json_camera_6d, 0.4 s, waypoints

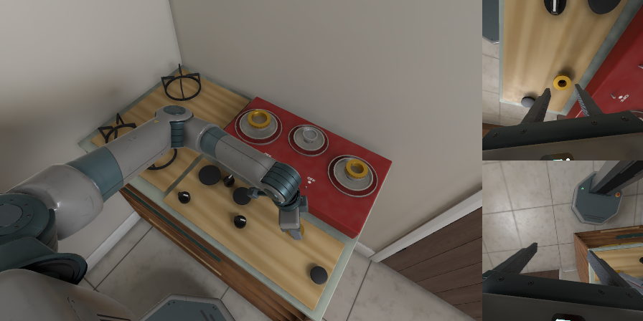R 265 430 352, -1 56 83, -64 -64 43, 128. L 167 192 784, 30 55 77, 9 -83 56, 62. Base. Camera 827, 0 -56 -83
{"right": {"position": [0.265, 0.430, 0.352], "rotation": [-0.771, 0.523, -0.363, -0.637, -0.641, 0.429], "gripper": 0.128}, "left": {"position": [0.167, 0.192, 0.784], "rotation": [-0.949, 0.100, 0.300, 0.089, -0.826, 0.557], "gripper": 0.062}, "base": [0.000, 0.000, 0.000]}

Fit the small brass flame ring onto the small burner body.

{"right": {"position": [0.265, 0.430, 0.352], "rotation": [-0.771, 0.523, -0.363, -0.637, -0.641, 0.428], "gripper": 0.128}, "left": {"position": [0.169, 0.215, 0.818], "rotation": [-0.949, 0.099, 0.299, 0.090, -0.825, 0.558], "gripper": 0.062}, "base": [0.000, 0.000, 0.000]}
